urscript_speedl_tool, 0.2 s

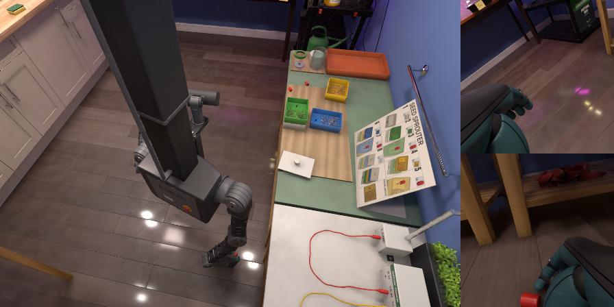R 1 1760 445, 36 74 56, 83 1 -55, 20, tips 15 23 124, 15 71 125, 6 43 74, -10 40 66. L -433 1245 1196, 8 100 -1, -45 3 -89, 96, tips 15 24 117, 21 -116 117, 4 -118 119, -13 -118 115. Base. Camera 1775, -1 81 59, 100 2 0

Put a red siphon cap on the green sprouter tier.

speedl(in_tool([-0.004, -0.001, 0.005, 0.00, 0.00, 0.00]), a=5) # right
rq_move(203) # right
set_thumb([0.000, 0.000, 0.000]) # right
set_index([0.000, 0.000, 0.000]) # right
set_middle([0.000, 0.000, 0.000]) # right
set_ring([0.000, 0.000, 0.000]) # right
speedl(in_tool([0.000, 0.000, 0.000, 0.00, 0.00, 0.00]), a=5) # left
rq_move(0) # left
set_thumb([0.000, 0.000, 0.000]) # left
set_index([0.000, 0.000, 0.000]) # left
set_middle([0.000, 0.000, 0.000]) # left
set_ring([0.000, 0.000, 0.000]) # left
set_base([0.000, 0.000, 0.00])
